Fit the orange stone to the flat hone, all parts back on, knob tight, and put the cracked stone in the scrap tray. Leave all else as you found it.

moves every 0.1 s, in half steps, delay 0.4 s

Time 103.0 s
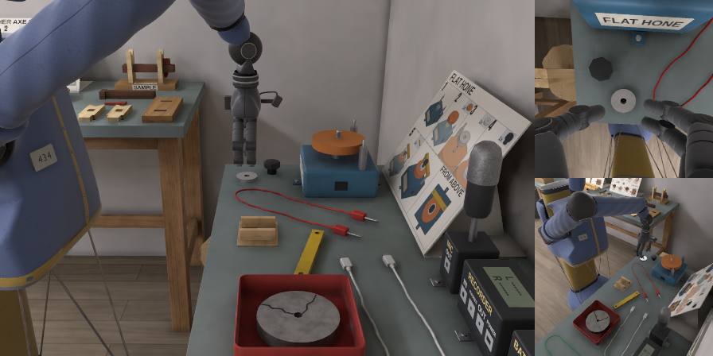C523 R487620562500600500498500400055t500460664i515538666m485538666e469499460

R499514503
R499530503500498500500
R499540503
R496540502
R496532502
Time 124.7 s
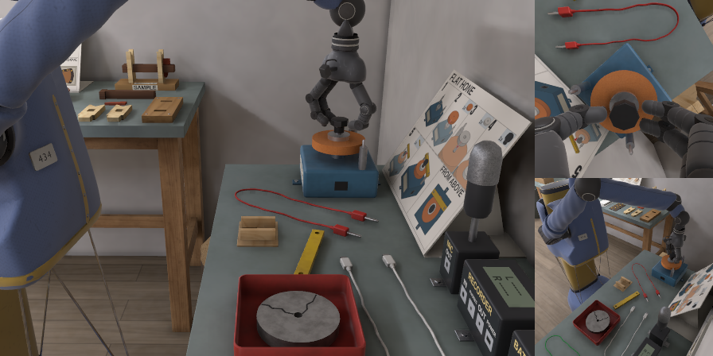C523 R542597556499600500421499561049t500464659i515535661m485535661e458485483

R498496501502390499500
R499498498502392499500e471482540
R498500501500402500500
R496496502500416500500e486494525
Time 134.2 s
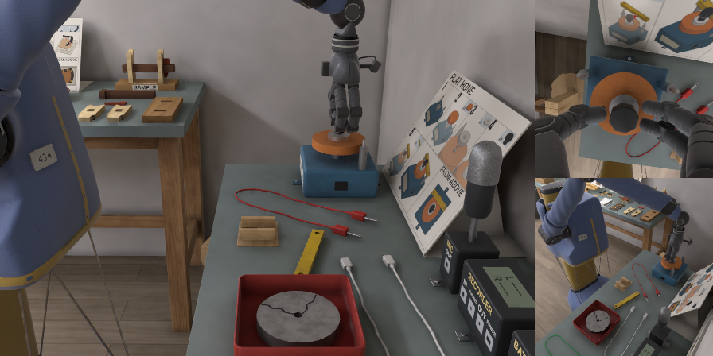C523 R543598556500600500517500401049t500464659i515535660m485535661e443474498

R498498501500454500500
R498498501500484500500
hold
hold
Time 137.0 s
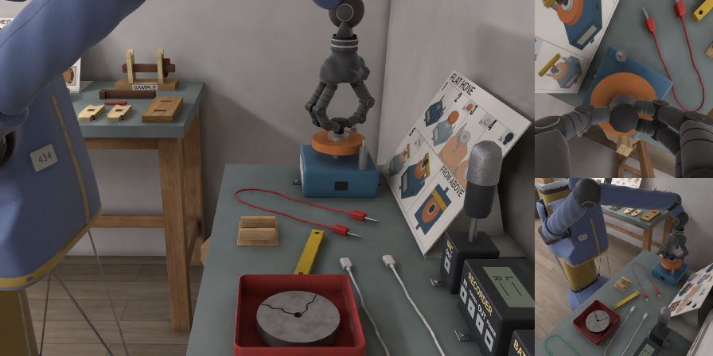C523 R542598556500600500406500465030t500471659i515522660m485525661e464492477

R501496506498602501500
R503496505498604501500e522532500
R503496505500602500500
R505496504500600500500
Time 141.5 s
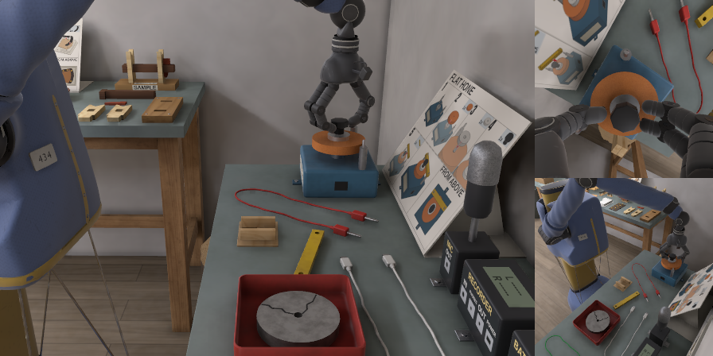C523 R543598556500600500418500443049t500464659i515535660m485535660e448477493

R498498501500422500500e506504499
R498498501500420500500e507506496
R498496501500420500500e506504499
R498498501500420500500e506504499
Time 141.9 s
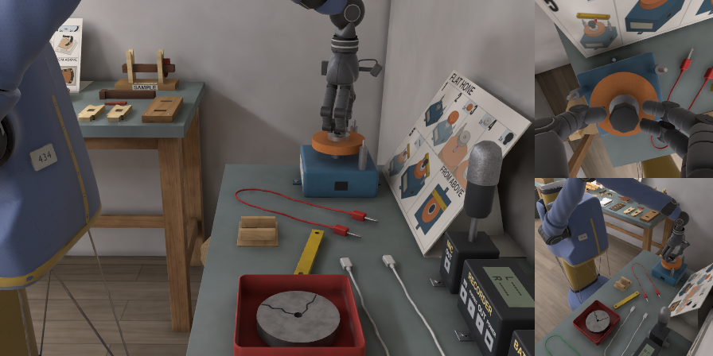C523 R542598556500600500472500404049t500464659i515535660m485535660e443474499

R498496501500422500500e508506498
R498498501500422500500e505506502
R499498503500426500500e506506499
R497498504500452500500
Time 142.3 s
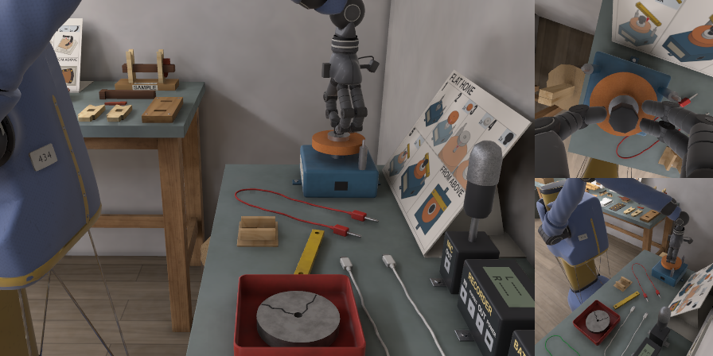C523 R542598556500600500531500405049t500464659i515535660m485535660e443474498

hold
hold
hold
R498496501500500500500t500505500i500494500m500495500e510508493
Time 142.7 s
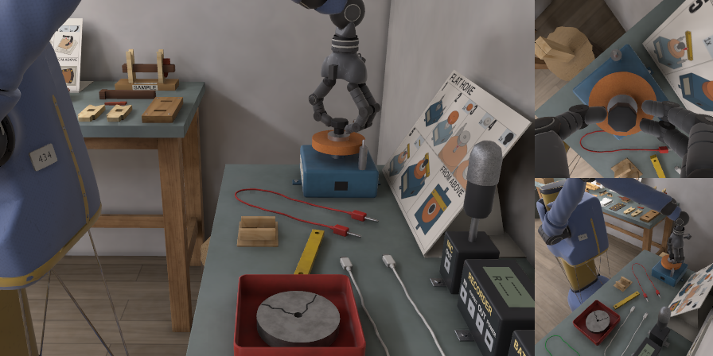C523 R543598556500600500578500438049t500464659i515535660m485535660e443474498

Re514510488
Rt500504500
Ri500495500m500495500e513508491
Ri500495500m500495500
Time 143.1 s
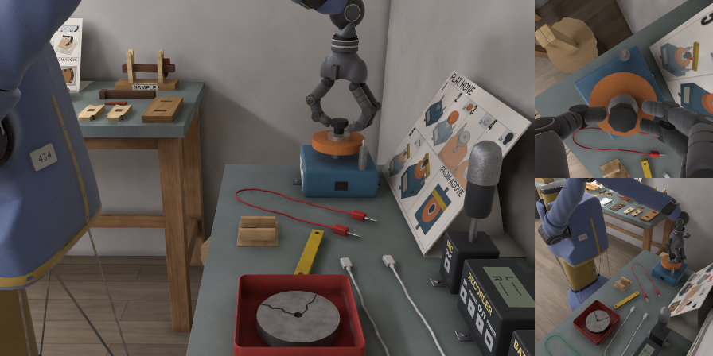C523 R542598556500600500583500444049t500464659i515535660m485535660e443474498

Ri500495500m500495500
Ri500495500m500495500
R498498501500508500500i500495500m500495500
R498498501500548500500i500495500m500500499
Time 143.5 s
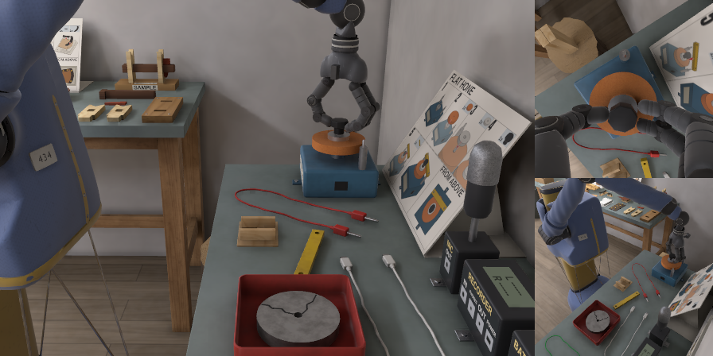C523 R542598557500600500583500444040t500467659i515529660m485530660e445475496

R498500501500590500500t500502499i500500499m500499499
R498500501500608500500t500508497i500496498m500494497
R496498502500612500500t500514495i500492496m500489496
R496496502500614500500t500517493i500488495m500485494
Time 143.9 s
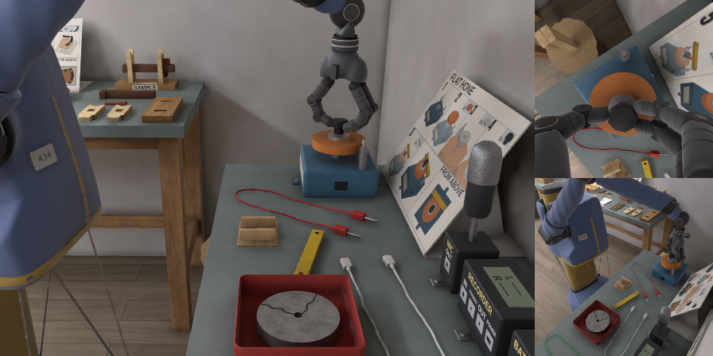C523 R542598556500600500582500442034t500468659i515523660m485525661e445475495

R496498502498612501500
R496496502498612501500t500516493i500487495m500484494
R497496504500612500500
R497496504500610500500
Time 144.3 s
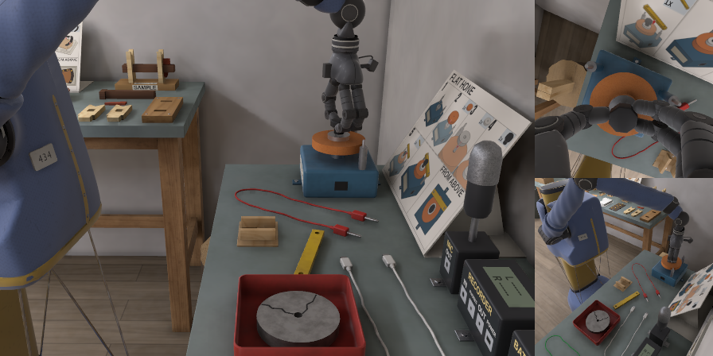C523 R543598556500600501521501402032t500470658i515522659m485526660e452480487

R498498505498606501500
R498498505498598501500e523528497
R498496505498588501500
R499498507500586500500e519524497
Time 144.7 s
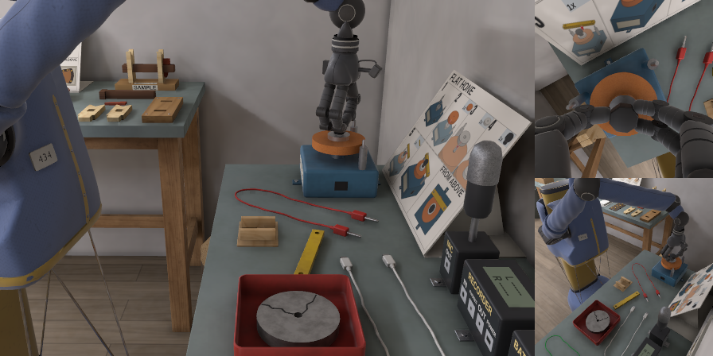C523 R543598556500600501440501420030t500471659i515522660m485525660e460487480

R501498506500592500500
R501496506500598500500
R501498506498602501500
R501498506498602501500
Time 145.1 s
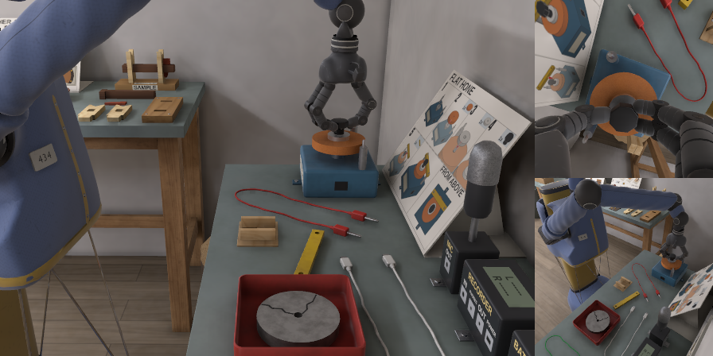C523 R542598556500600500404500473030t500471659i515522660m485526661e465493476

R503496505498602501500e522532500
R503496505500602500500
R505496504500602500500
R505498504498600501500e518528504
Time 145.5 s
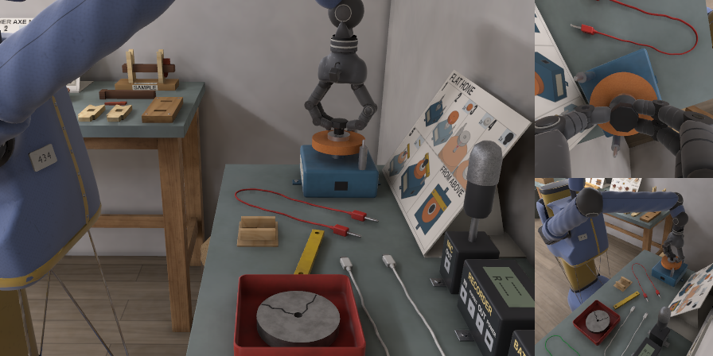C523 R542598556500600501414500551030t500471659i515522660m485526661e470500472

R505496504498598501500
R505496504498594501500e506512508
R505498502500594500500e502502508
R504496500500594500500e500500509
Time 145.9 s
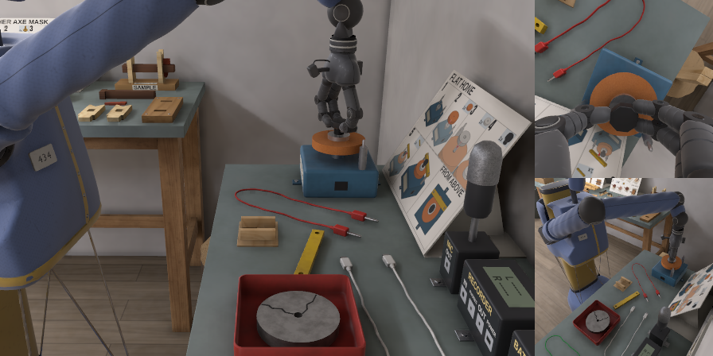C523 R542598556500600501473499596030t500471659i515522660m485526661e475507470

R504496500500592500500e501502506
R504496498500592500500e503504505
R504496498500594500500e503502505
R504496498500584500500e503502505
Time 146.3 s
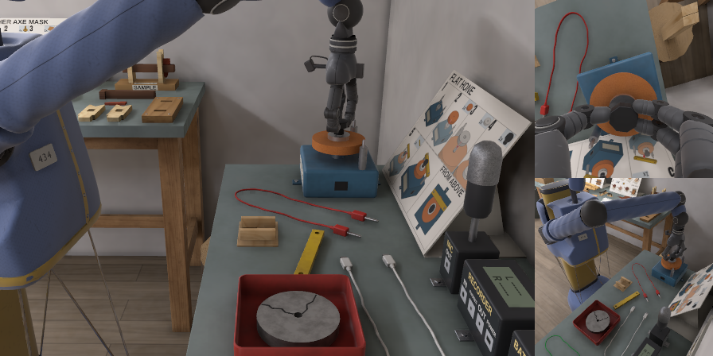C523 R542598557500600500544500590030t500471659i515522660m485525661e476509470

R501496497500552500500
R501496497
hold
hold
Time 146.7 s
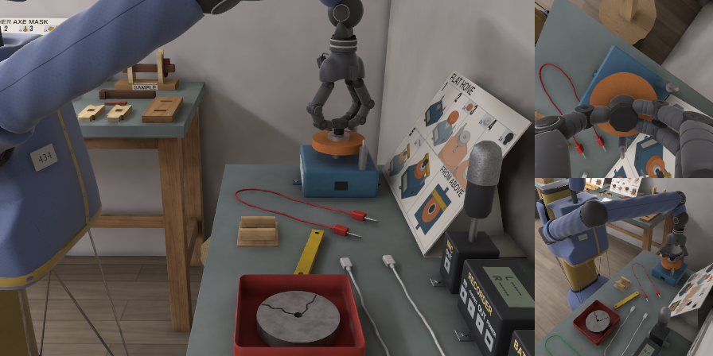C523 R542598557500600500591500540030t500471659i515522660m485525661e476509470

hold
Rt500511495i500491496m500489495e496494505
Rt500503499i500497499m500496499
Rt500499500i500501500m500501500e496492505
R501498497500492500500t500498500i500502500m500502500
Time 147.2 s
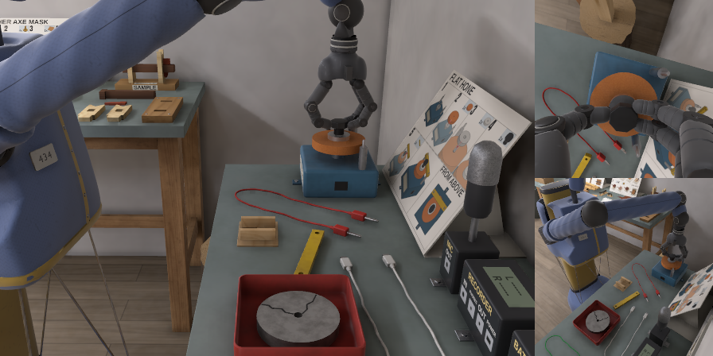C523 R542598557500600500598500518030t500471659i515522660m485525661e477509470

R501498497500456500500t500497500i500504500m500503500
R499498498502418499500t500496500i500505500m500505500e489482505
R498498501502398499500t500493502i500513500m500508500
R496498502500396500500t500495501i500513499e480472514
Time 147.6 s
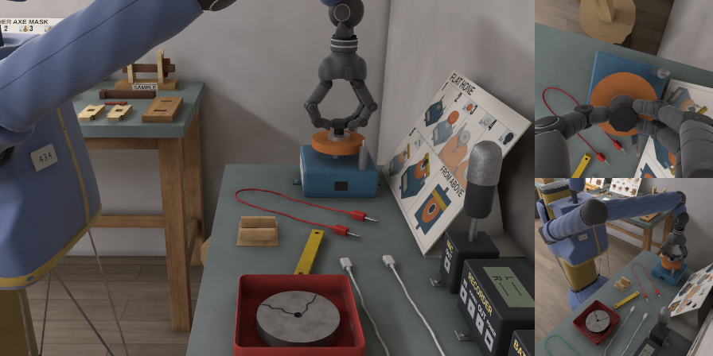C523 R542598557500600500598500518032t500469659i515522660m485526661e475507471

R499498503500398500500t500499499i500507499m500504499
R499496503500398500500i500501500
R499498503500398500500e478470518
R499498503500396500500
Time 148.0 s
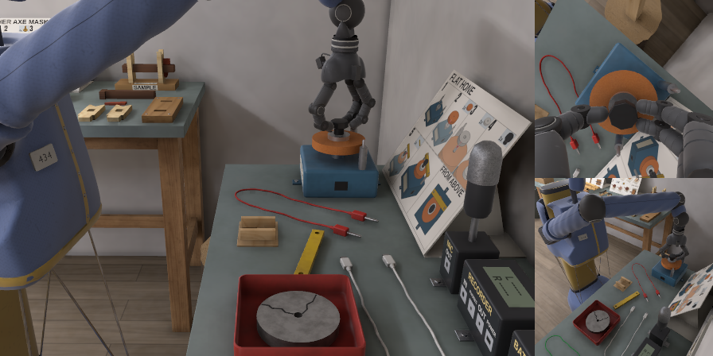C523 R542598556500600500577500564043t500465660i515529661m485531661e473503472

R497496504502394499500
R498498501502392499500e472470521
R500498500500392500500
R498496501499392498500
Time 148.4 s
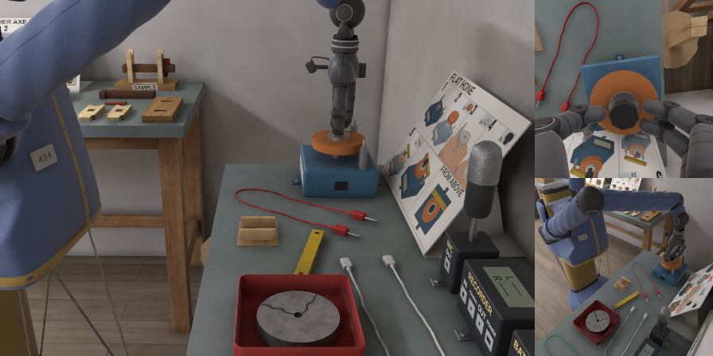C523 R543599556500600500510500599049t500463659i515536660m485534660e468496475

R497498504501390497500
R498498501502388499500e470470529
R498498501500390500500
R496498502500390500500
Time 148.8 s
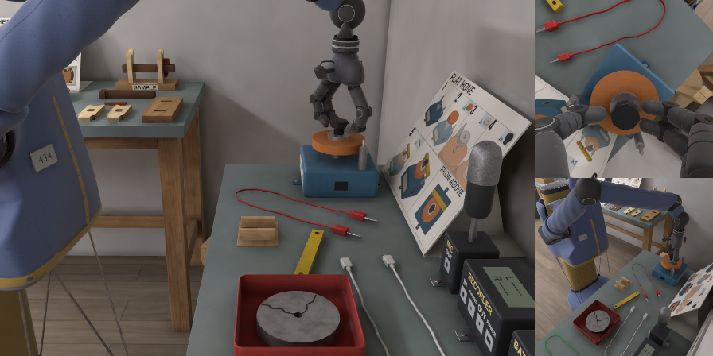C523 R543598556499600500435500576049t500463659i515535660m485534660e461489480

R499498503500388500500
R501498502502388499500
R498498501502392499500e473480534
R497498499500404500500
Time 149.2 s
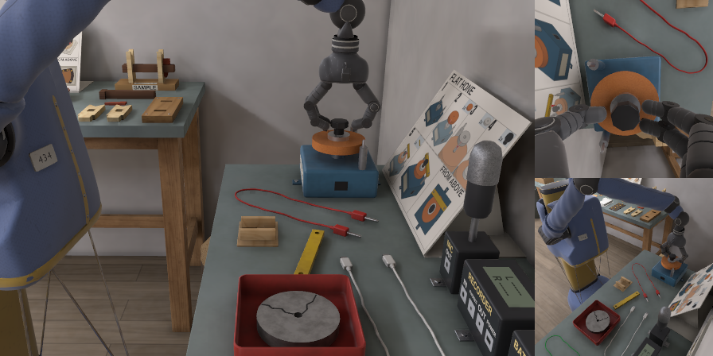C523 R542598556500600500400500503049t500463659i515535660m485534660e454481487

R498496501500414500500
R499498503502420499500e494498514
R498498501502422499500e501502502
R497498499500422500500e505504497
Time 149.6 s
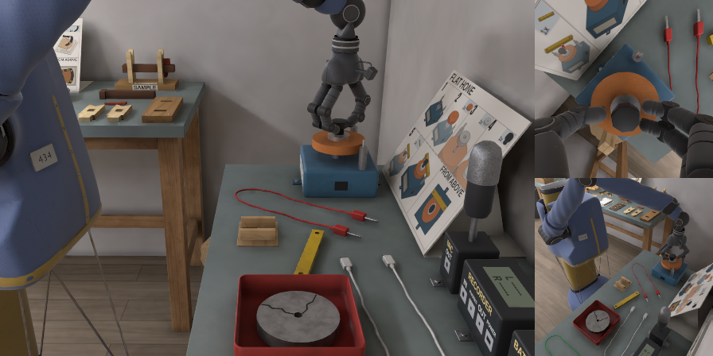C523 R543599556500600500430500428049t500463659i515535660m485534660e447476494

R498496501500420500500e507506496
R498496501500422500500e506504499
R498498501500420500500e506504499
R498498501500420500500e504504503
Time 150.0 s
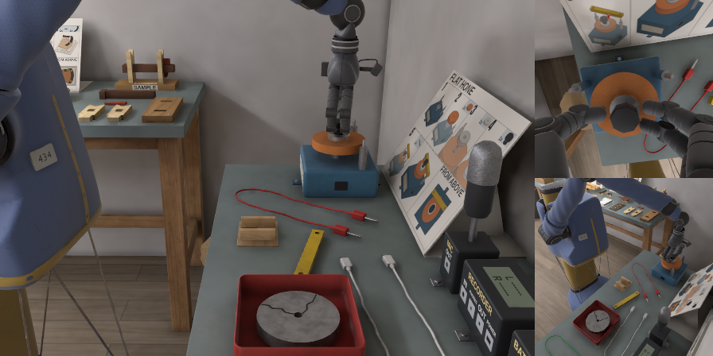C523 R542598556500600500486500401049t500463659i515535660m485534660e443474499

R498498501500420500500e504504503
R498496501500426500500e507506496
R498496501500454500500
R498498501500484500500
